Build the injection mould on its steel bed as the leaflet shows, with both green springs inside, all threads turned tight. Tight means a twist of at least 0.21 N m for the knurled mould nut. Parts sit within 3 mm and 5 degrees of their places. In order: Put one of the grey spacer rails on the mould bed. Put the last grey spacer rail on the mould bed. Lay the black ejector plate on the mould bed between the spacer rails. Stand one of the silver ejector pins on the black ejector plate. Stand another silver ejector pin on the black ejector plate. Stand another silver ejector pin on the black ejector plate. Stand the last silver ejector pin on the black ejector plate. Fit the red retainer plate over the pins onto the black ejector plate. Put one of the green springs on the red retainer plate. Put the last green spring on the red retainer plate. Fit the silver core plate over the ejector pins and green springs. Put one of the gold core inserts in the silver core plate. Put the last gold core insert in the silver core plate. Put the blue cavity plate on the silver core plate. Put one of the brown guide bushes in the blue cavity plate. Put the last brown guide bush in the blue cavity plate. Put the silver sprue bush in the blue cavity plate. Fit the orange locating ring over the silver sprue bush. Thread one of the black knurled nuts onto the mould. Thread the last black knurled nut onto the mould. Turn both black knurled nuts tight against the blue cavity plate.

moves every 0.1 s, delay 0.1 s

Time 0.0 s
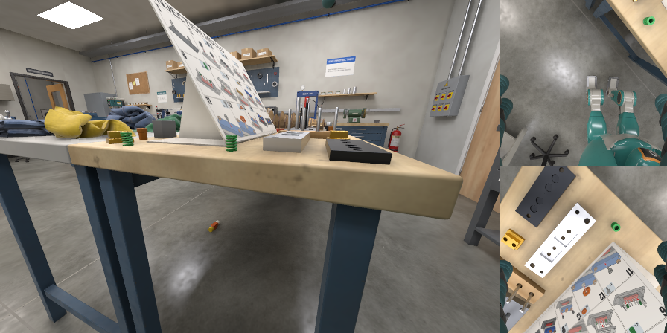C515 R509457314500600500407500462126t500425646i512574647m488574647e580421310 L417449293500600500592500538126t500575645i512426647m488426647e383418232 E477515

hold
R500498500 L500498500
R500493499e497503507 L500493499e497502506
R500486499e495502510 L501486499e496500509
R500481500501500500500e495496509 L500480500e498494508
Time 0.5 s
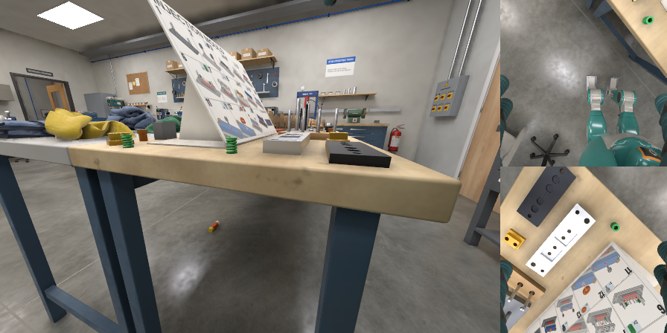C515 R509456314500600500408500462126t500425646i512574647m488574647e579425312 L417448292500600500592500538126t500575645i512426647m488426647e383421234 E477515

R501476500e494491506 L500475499501500500500e500490507
R501473499e494488504 L501473499e502486505
R500476499e495487503 L500477499500500501500e503482501
R500479499e497485501 L500479499e503479499
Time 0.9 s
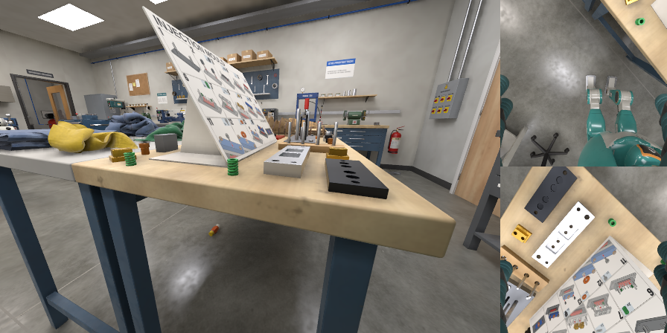C515 R509454312500600501408500462126t500425646i512574647m488574647e577428313 L417446291499600501592500538126t500575645i512426647m488426647e384424234 E477515

R500479500501500500500e499483499 L501478499e503478497
R500478500e499483499 L501478499501500500500e503478497
R500477499e499482498 L500477499e503478497
R500478499e500481497 L500478500e504477497
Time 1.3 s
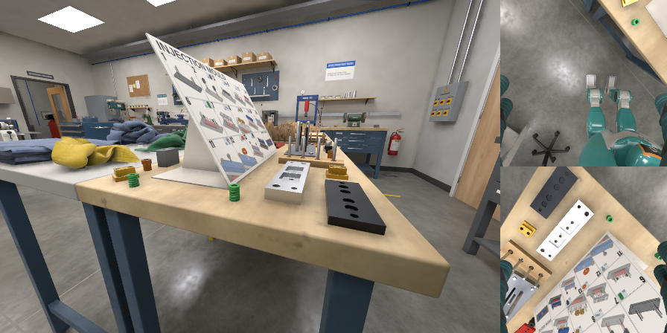C515 R510455311499600502408500462126t500425646i512574647m488574647e576431311 L418446289499600502592500538126t500575645i512426647m488426647e386424232 E477515

R500477499e500480495 L501477499e505476496
R501478499500500501500e500480494 L501478499e506477496
R501480499e500483494 L500480499e505480495
R500481500e499483494 L500481500e506481496
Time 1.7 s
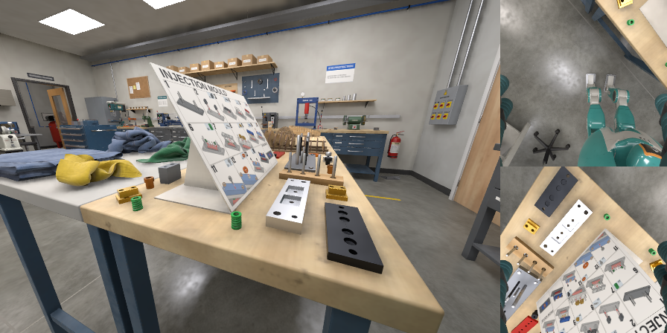C515 R511456309499600502408499462126t500425646i512574647m488574647e577434308 L419448288499600502593500538126t500575645i512426647m488426647e389426229 E477515

R500482500e499481491 L500481500e508480495
R500483501e499481490 L499484501e509482495
R499488502500500499500e499485489 L499489502e510484496
R498495503499500499500e499488489 L499495504499500500500e511487496
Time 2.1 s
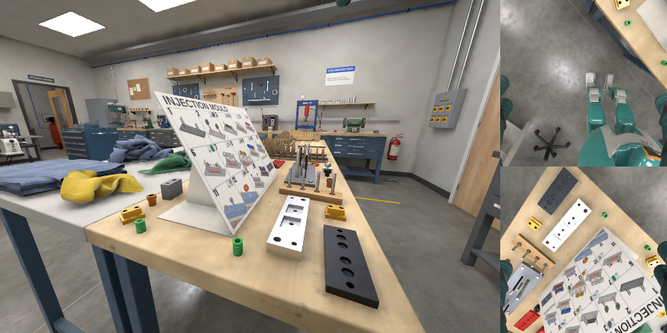C515 R511461309499600502408500462126t500425646i512574647m488574647e577439303 L419453287499600502593500538126t500575645i512426647m488426647e393430226 E477515

R498502504498500499500 L498503505498500500500
hold
L498503502
R500495499 L500495499501500500500
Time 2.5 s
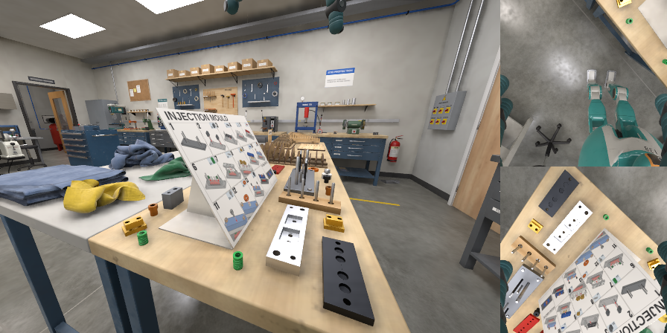C515 R510466310500600499408500462126t500425646i512574647m488574647e576442301 L418458288500600499593501538126t500575645i512426647m488426647e395433226 E477515

hold
L501497498501499500500
L500498500500490500500e502493495
L500499500500479500500e504485490
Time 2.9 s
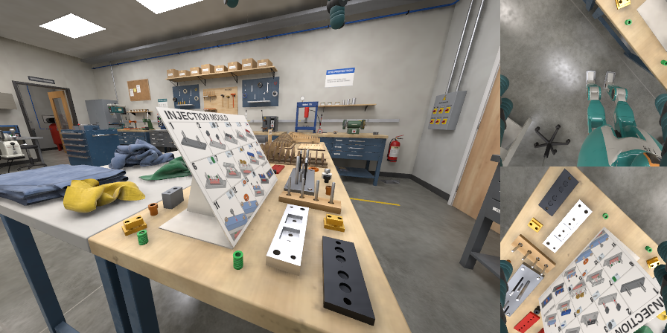C515 R510466310500600500408500462126t500425646i512574647m488574647e576441301 L418458288500600499590500543126t500575645i512426647m488426647e395432226 E477515

L500498499501465500500e507477486
L500499499501453500500e507480488
L500498499501447500500
L500499500500447500500
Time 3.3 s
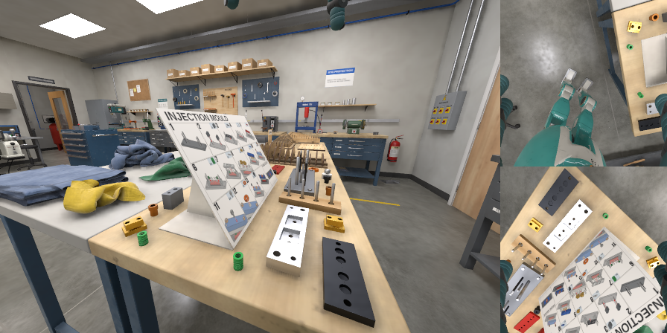C515 R510466309500600500408500462126t500425646i512574647m488574647e576442301 L418458288500600500547500588126t500575645i512426647m488426647e397425221 E477515

L500499500500447500500
L500499500500446500500e505490495
L500499499500446500500
L500498500501447500500
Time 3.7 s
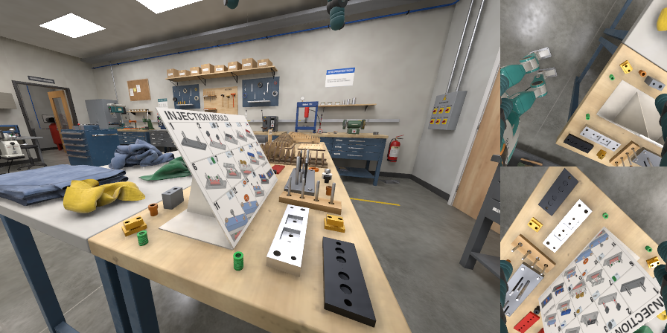C515 R510466310500600500408500462126t500425646i512574647m488574647e576442301 L418458288500600499469501595126t500575645i512426647m488426647e399421220 E477515

L500498500501447500500
L500499500500449500500
L500500500500459500500
L500499500500471500500e505493497
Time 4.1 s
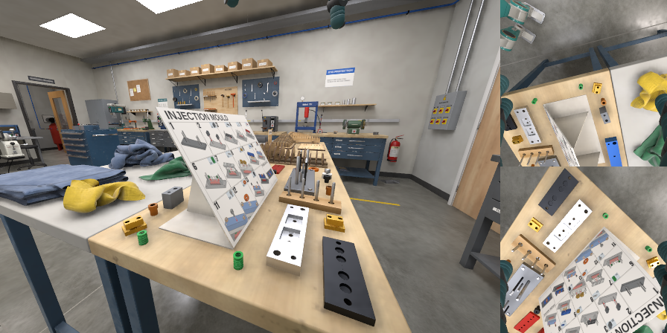C515 R510466309500600500408500462126t500425646i512574647m488574647e576441301 L418457288500600500414500551126t500575645i512426647m488426647e401419218 E477515

L500499499500484500500
hold
hold
hold
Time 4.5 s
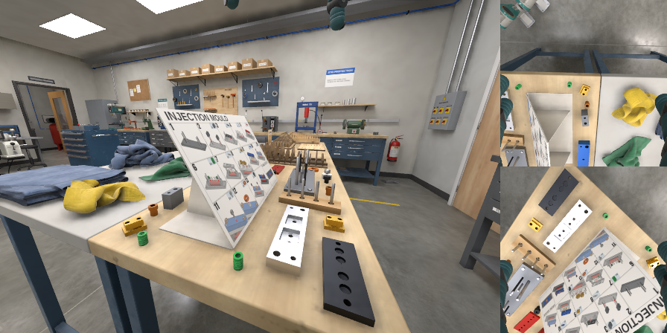C515 R510466309500600500408500462126t500425646i512574647m488574647e576442301 L418458288500600500408500538126t500575645i512426647m488426647e402418218 E477515

hold
B502497493
B504493482
B504491477
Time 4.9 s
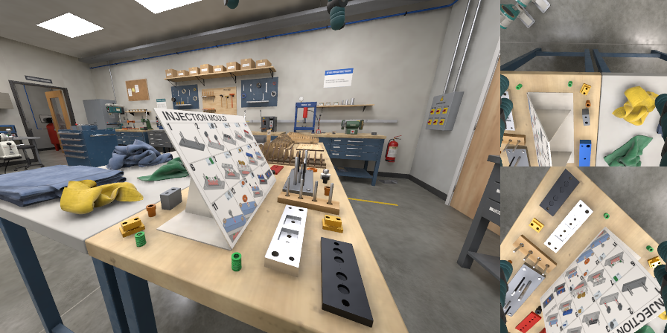C515 R510466309500600500408500462126t500425646i512574647m488574647e577442302 L418458288500600500408500538126t500575645i512426647m488426647e402418218 E477515

B503494485
R501500500
B500500499
B500499498
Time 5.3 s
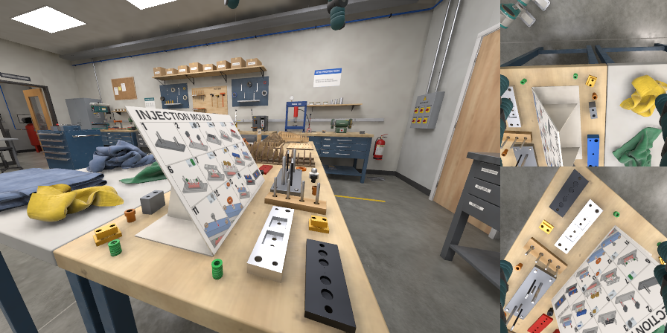C515 R511466309500600500408500462126t500425646i512574647m488574647e577442301 L418458288500600500408500538126t500575645i512426647m488426647e402418217 E477515

B501498495
B501497493
B501497492
B502497491
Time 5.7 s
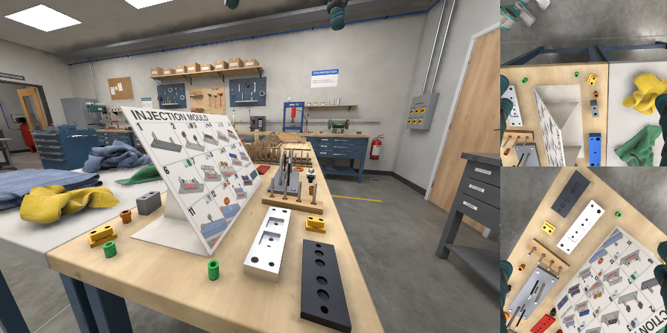C515 R511466310500600500408500462126t500425646i512574647m488574647e576442301 L418458288500600500408500538126t500575645i512426647m488426647e401418217 E477515

B502496490
B502495488
B503495487
B503495486
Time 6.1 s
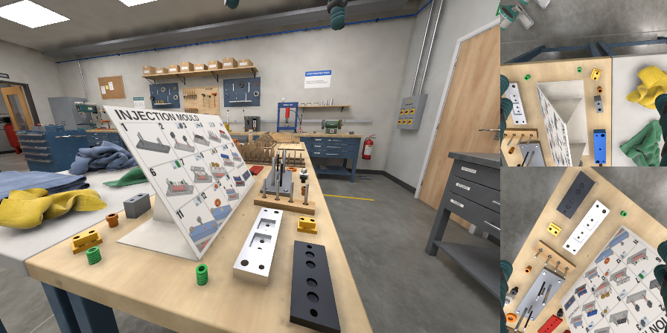C515 R511466309500600500408500462126t500425646i512574647m488574647e576442301 L418458288500600500408500538126t500575645i512426647m488426647e401418217 E477515

B503494485
B503494484
L501500500 B503493484
B503493483
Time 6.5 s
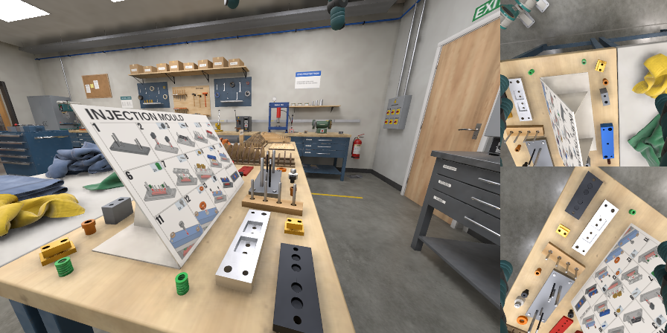C515 R510466309500600500408500462126t500425646i512574647m488574647e577442301 L418458288500600500408500538126t500575645i512426647m488426647e402418217 E477515

B504493483
B504493483
B504493482
B503493482
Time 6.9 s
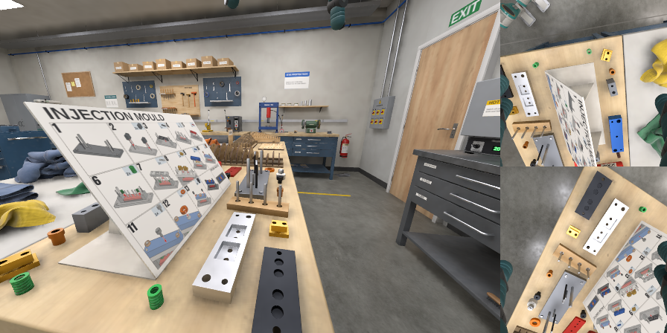C515 R510466309500600500408500462126t500425646i512574647m488574647e577442301 L419458288500600500408500538126t500575645i512426647m488426647e402418217 E477515

B503493483
B503493483
B503494483
B503494483
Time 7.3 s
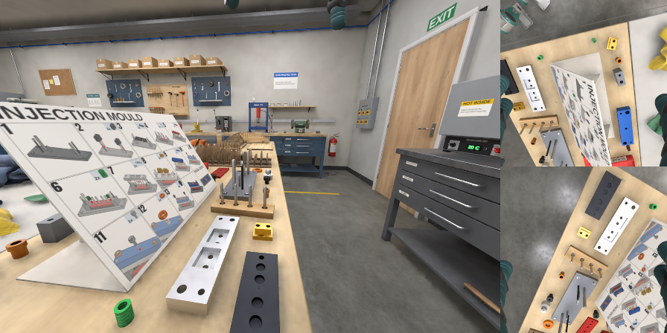C515 R511466309500600500408500462126t500425646i512574647m488574647e576442301 L419458288500600500408500538126t500575645i512426647m488426647e402418217 E477515

B504494484
B504494485
B503494486
B502495487
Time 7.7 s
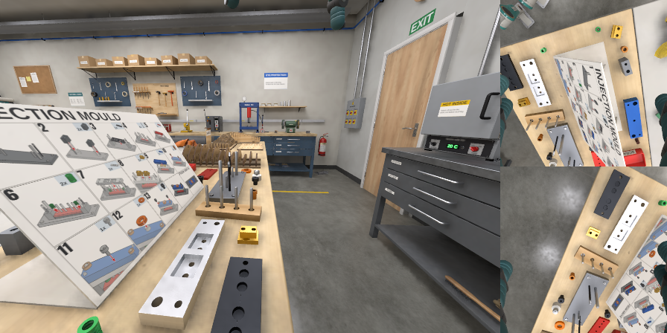C515 R510466309500600500408500462126t500425646i512574647m488574647e577441301 L419458288500600500408500538126t500575645i512426647m488426647e402418217 E477515

B502495488
B502496489
B502496490
B502497492
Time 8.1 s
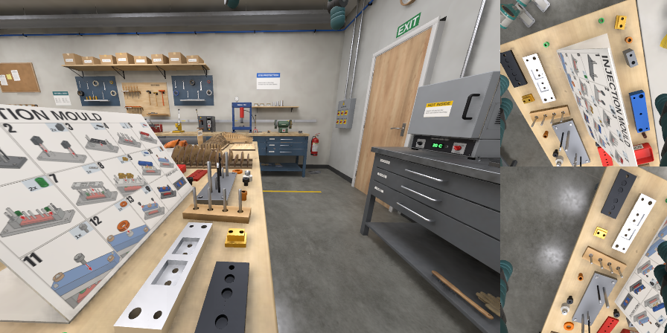C515 R511466309500600500408500462126t500425646i512574647m488574647e576442301 L419458288500600500408500538126t500575645i512426647m488426647e402418217 E477515

B501497494
B501498495
B501499496
hold
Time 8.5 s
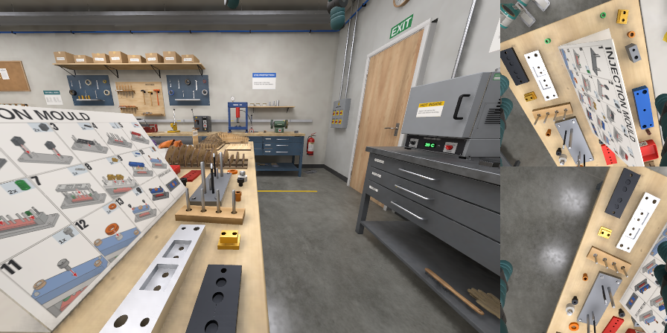C515 R511466309500600500408500462126t500425646i512574647m488574647e576442301 L419458288500600500408500538126t500575645i512426647m488426647e401418218 E477515

hold
hold
hold
hold
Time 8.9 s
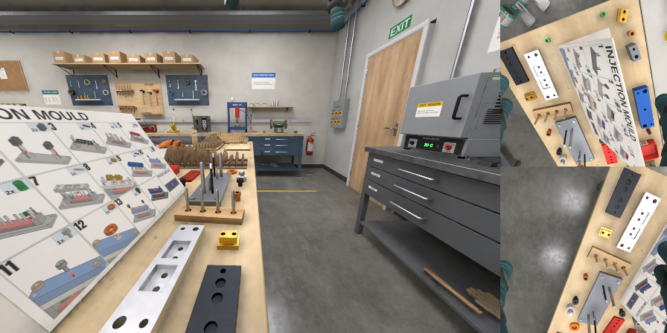C515 R511466309500600500408500462126t500425646i512574647m488574647e576442301 L419458288500600500408500538126t500575645i512426647m488426647e402418217 E477515

hold
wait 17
R499501502501500501500
R499503504502501503500
R499504507502502504500
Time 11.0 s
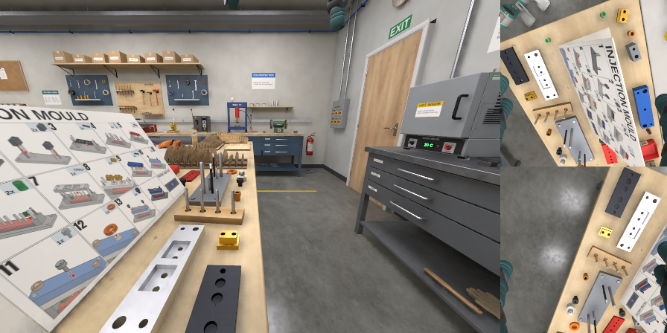C515 R510466310499600501408499462126t500425646i512574647m488574647e577442301 L419458288500600500408500538126t500575645i512426647m488426647e402418217 E477515

R498505510503503506500
R497507512505503508500
R497508515506504509500
R497507517507504510500
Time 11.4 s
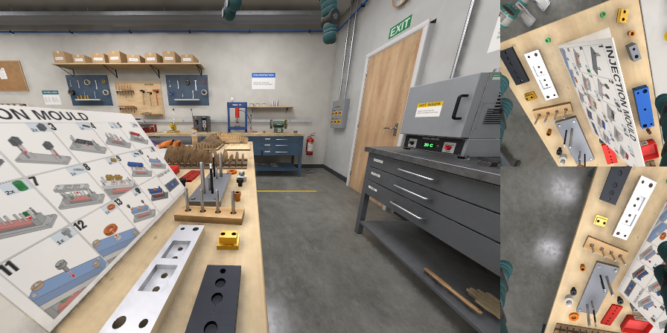C515 R509469315489599507406492466126t500425646i512574647m488574647e582445301 L419458288500600500408500538126t500575645i512426647m488426647e402418217 E477515

R497507520508504512500
R498506522510504513500
R499504524512504513500
R500502525513504514500
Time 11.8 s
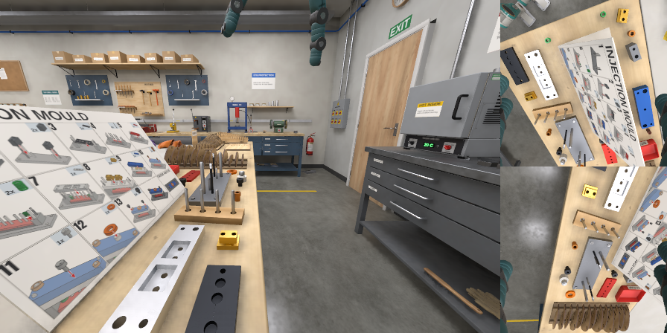C515 R507471324473594521407480470126t500425646i512574647m488574647e591449299 L419458288500600500408500538126t500575645i512426647m488426647e402418217 E477515

R501500525515503515500
R503497525516502515500
R504493524518501515500
R505490520520500514500e530505482
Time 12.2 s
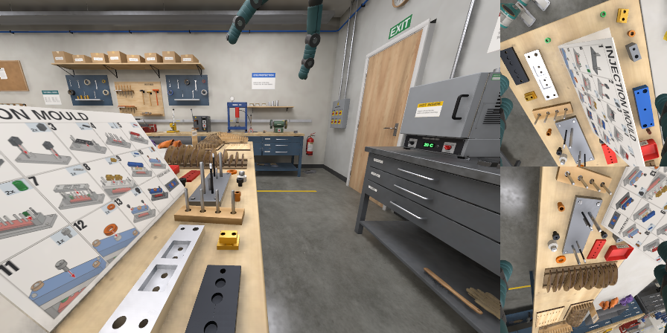C515 R508470336455579542411467467126t500425646i512574647m488574647e602454294 L419458288500600500408500538126t500575645i512426647m488426647e402418217 E477515

R504486516521499513500e529502480
R500479513520498515500e523501482
R491470511518498520500e516500486
R482464510513499524500e509497492
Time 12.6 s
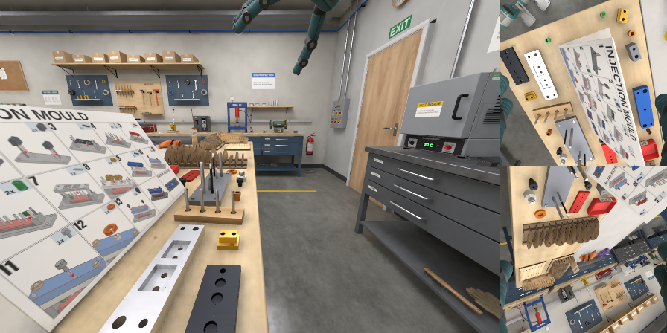C515 R508462343440552561420460455126t500425646i512574647m488574647e612454287 L419457288500600500408500538126t500575645i512426647m488426647e401418218 E477515

R477456506511497527500e501495497
R475455501512492525500e499495499
R475456493518487520500e498496500
R475462485523484512500e497498502
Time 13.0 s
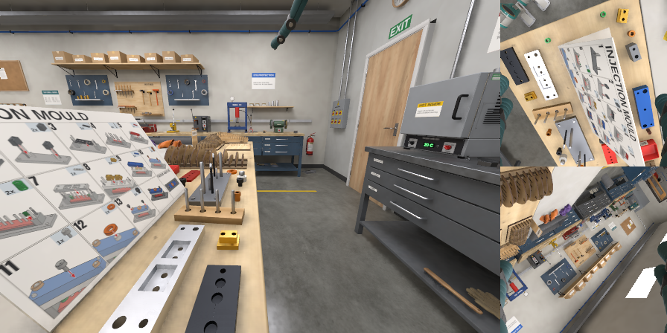C515 R497443344422515561442444440126t500425646i512574647m488574647e612452286 L419458288500600500408500538126t500575645i512426647m488426647e402418217 E477515

R475471476526482506500e496498503
R475480468526480503500e496498503
R476491462525478499500e495499504
R479501458525477496500e495498504
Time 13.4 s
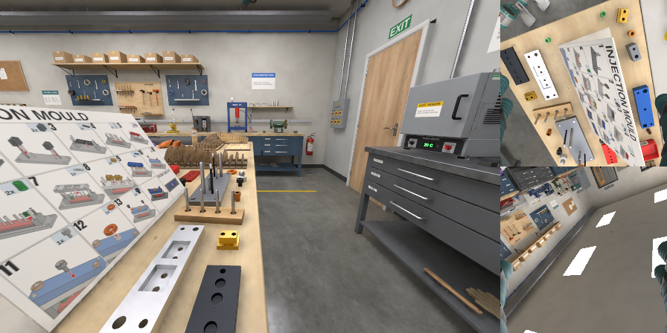C515 R486431332408489537468468411126t500425646i512574647m488574647e610451288 L418458288500600500408500538126t500575645i512426647m488426647e402418218 E477515

R483514456523476492500e495498503
R487524457521476489500e495497503
R490539456522475483500e495496503
R496547461520477480500e495497503
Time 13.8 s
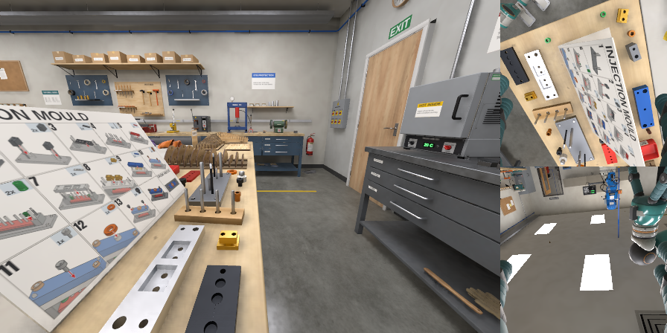C515 R479439313400496500500502400126t500425646i512574647m488574647e608450289 L419458288500600500408500538126t500575645i512426647m488426647e401418218 E477515

R503551468518479479500e495495502
R510555475517482477500e495496502
R516558483516484475500e496497502
R522559490514486473500e495496502
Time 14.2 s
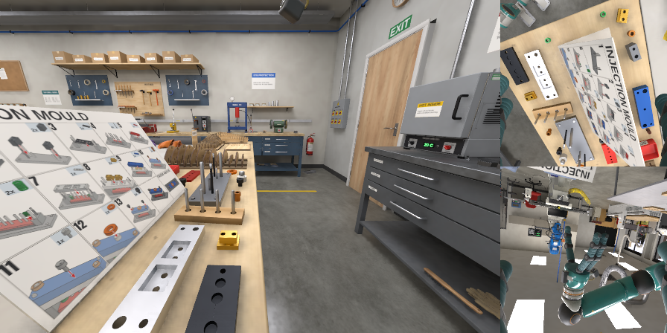C515 R482463299408531475533523408126t500425646i512574647m488574647e606449290 L419458288500600500408500538126t500575645i512426647m488426647e402418218 E477515

R527555497514488473500e494495502
R531553504513490473500e495496502
R534548509513492473500e496497502
R535541513512495474500
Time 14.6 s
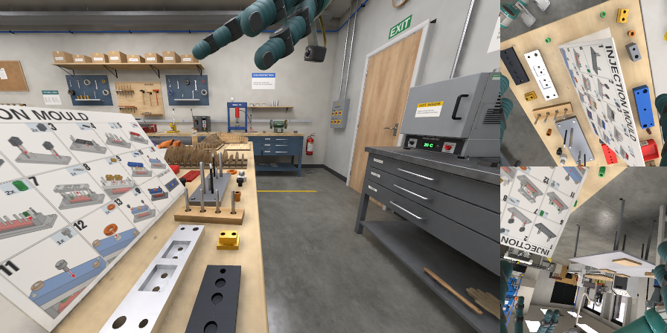C515 R495487299433568471557522421126t500425646i512574647m488574647e605448291 L419458288500600500408500538126t500575645i512426647m488426647e402418217 E477515

R536536516511497475500
R536529517511498476500
R535524518510498478500
R532519518510499480500
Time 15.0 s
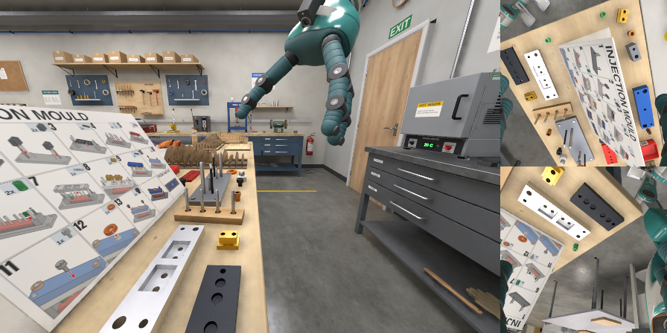C515 R512502306463591481567512426126t500425646i512574647m488574647e603446291 L419458288500600500408500538126t500575645i512426647m488426647e402418217 E477515

R530514518509501482500
R527510516508501484500
R523507514507501487500
R519505512506501489500
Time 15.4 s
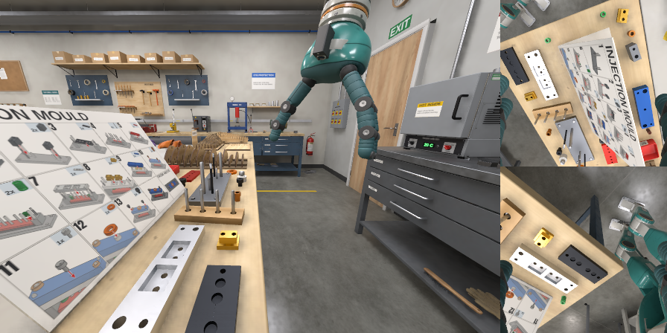C515 R525508314487599493569504427126t500425646i512574647m488574647e603445291 L419458288500600500408500538126t500575645i512426647m488426647e402418217 E477515

R516503509505501491500
R511502507503501493500
R507501504502501496500
hold
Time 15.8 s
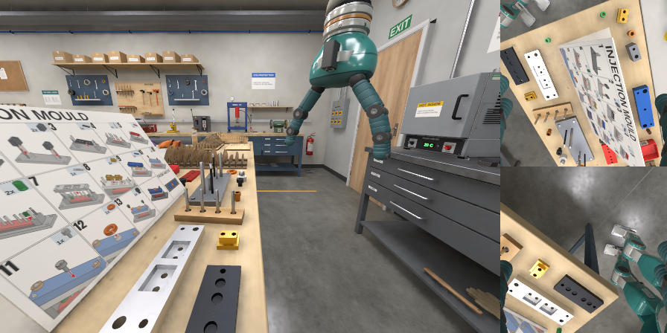C515 R532509318499600499568500426126t500425646i512574647m488574647e602445291 L419458288500600500408500538126t500575645i512426647m488426647e402418217 E477515

R501500501
hold
hold
L499500501500501500500t500499500i500501500m500501500
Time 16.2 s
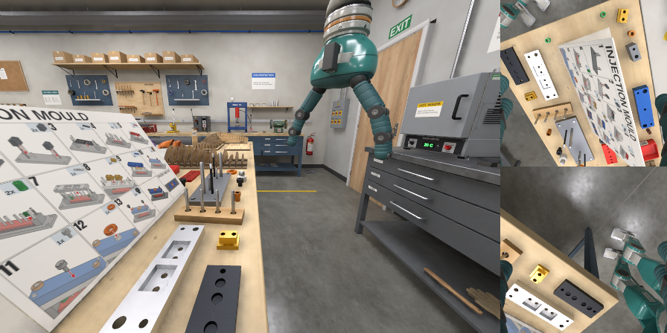C515 R532509318500600500567500426126t500425646i512574647m488574647e602445291 L419458288500600500408500538126t500575645i512426647m488426647e402418217 E477515

L494500503500504500500t500491500i500509500m500509500
L489500506501508500500t500488500i500512500m500512500
L483501509501513500500t500489500i500511500m500511500
L478501511501516500500t500491500i500511500m500511500
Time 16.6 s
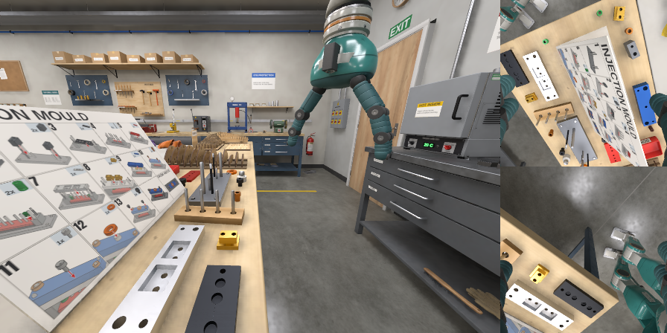C515 R532509318500600500567500426126t500425646i512574647m488574647e602445291 L415458290500600501411500546113t500566646i512436647m488436647e401419219 E477515

L477500512501518501500t500493500i500511500m500511500
L476500512501519501500t500494500i500511500m500511500
L476500512502518501500t500494500i500511500m500511500
L476500512502518501500t500494500i500511500m500511500
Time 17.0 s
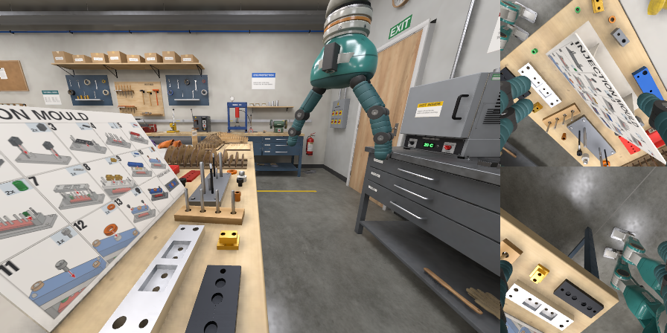C515 R532509318500600500567500426126t500425646i512574647m488574647e602445291 L405458295500600502427499568092t500557646i512448647m488448647e401423223 E477515

L476500512501518501500t500493500i500509500m500509500
L477500512501518501500t500492500i500504500m500504500
L477500513502518501500t500491500i500503500m500503500
L476500513502518501500t500502500i500501500m500501500
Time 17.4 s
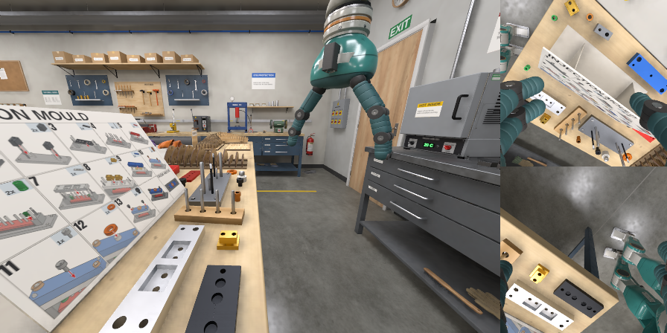C515 R532509318500600500567500426126t500425646i512574647m488574647e602445291 L395458301500600504448497585075t500549646i512457647m488457647e403427229 E477515

L476501513501519502500t500495499i500508499m500508499
L477503512502519502500t500500499i500501500m500501500
R500500500 L477514512502518502500t500496500
L478526511501516502500t500498500i500499500m500499500
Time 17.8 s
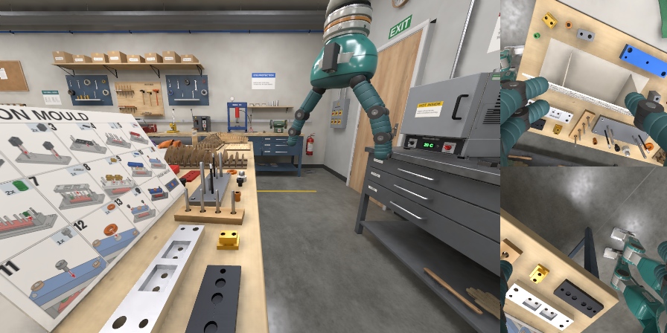C515 R532509318500600500567500426126t500425646i512574647m488574647e602445291 L385459306501600507473493596067t500545645i512461647m488461647e408432239 E477515

L485537508500511501500t500497500i500499500m500499500
L492542505501506501500
L496547502i500499500m500499500
L498551500
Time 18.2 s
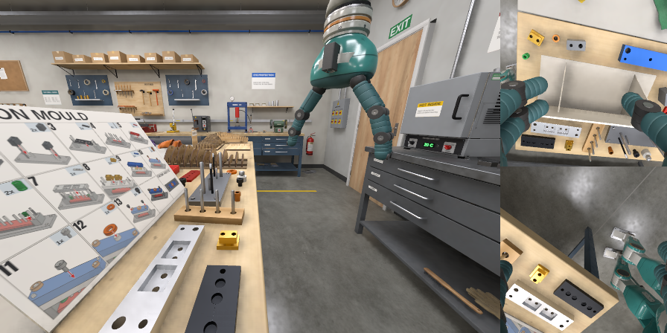C515 R532509318500600500567500426126t500425646i512574647m488574647e602445291 L379475309500600508487492599066t500543645i512460647m488460647e399439235 E477515

L500554500500500500500
L500553501e484515491
L500552501
L500552500
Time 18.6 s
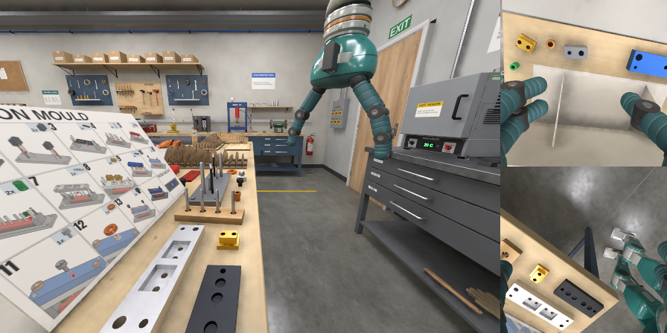C515 R532509318500600500567500426126t500425646i512574647m488574647e602445291 L379498309500600508487492599066t500543645i512459647m488459647e391446231 E477515

L499552499
L499553500
L500552500
L500549500
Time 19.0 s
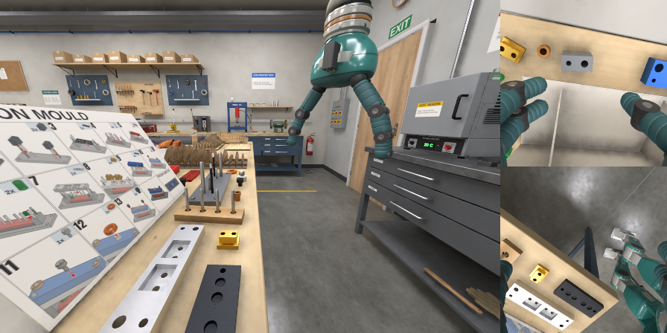C515 R532509318500600500567500426126t500425646i512574647m488574647e602445291 L379521309500600508487492599066t500543645i512459647m488459647e388455231 E477515

L500542500
L500530500
L500518500
hold
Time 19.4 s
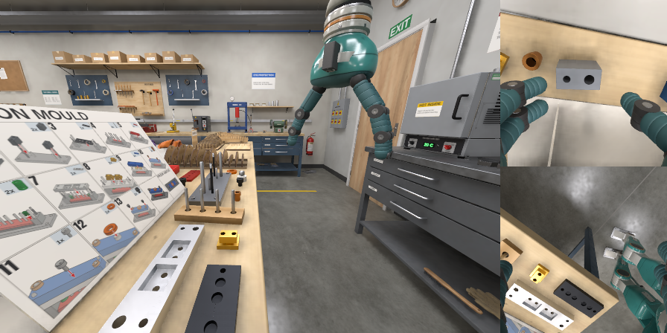C515 R532509318500600500567500426126t500425646i512574647m488574647e602445291 L379537309500600508487492599066t500543645i512459647m488459647e387462232 E477515

hold
L501509500500501500500
L501519499
L501523499
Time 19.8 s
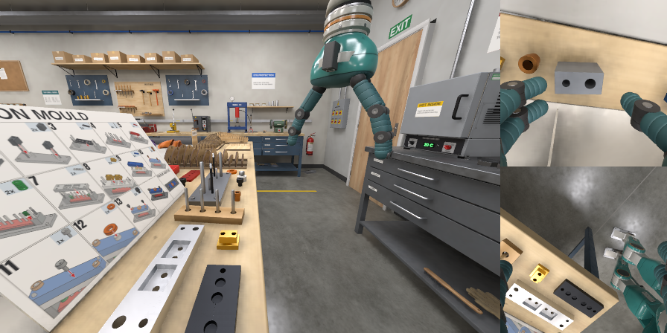C515 R532509318500600500567500426126t500425646i512574647m488574647e602445292 L379541309500600508488492599066t500543645i512459647m488459647e387464233 E477515

L500521500
L500518500
L501514500
L501508500
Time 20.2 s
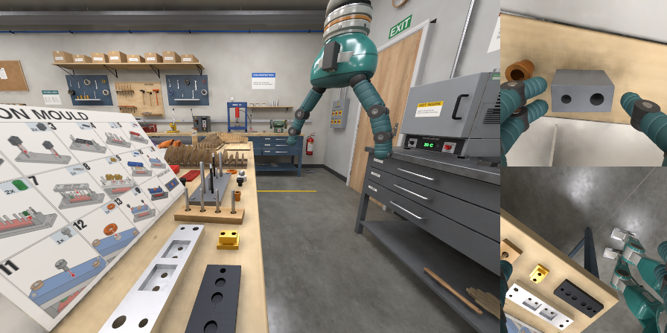C515 R532509318500600500567500426126t500425646i512574647m488574647e602445291 L379549309500600508488492599066t500543645i512459647m488459647e387468233 E477515

hold
hold
hold
Lt500495500i500505500m500505500
hold
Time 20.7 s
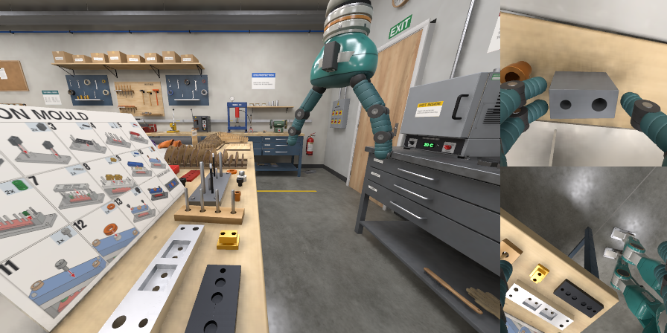C515 R532509318500600500567500426126t500425646i512574647m488574647e602445291 L380551309500600508488492599065t500542645i512460647m488460647e387469234 E477515

Lt500495500i500505500m500505500
Lt500495500i500505500m500505500
Lt500495500i500505500m500505500
Lt500495500i500501500m500501500
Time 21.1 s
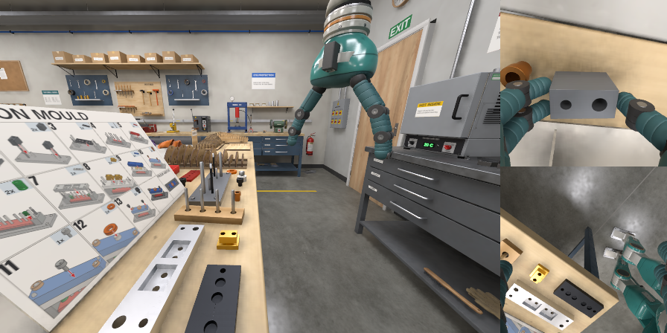C515 R532509318500600500567500426126t500425646i512574647m488574647e602445291 L380550309500600508488492599054t500536645i512465647m488465647e387469234 E477515

Lt500495499i500504499m500504499
Lt500484496i500513497m500513497
L500500500t500473492i500522495m500522495
Lt500470490i500525494m500525494
L500493500t500470490i500525494m500525494
L500481500
L500465500e500479496
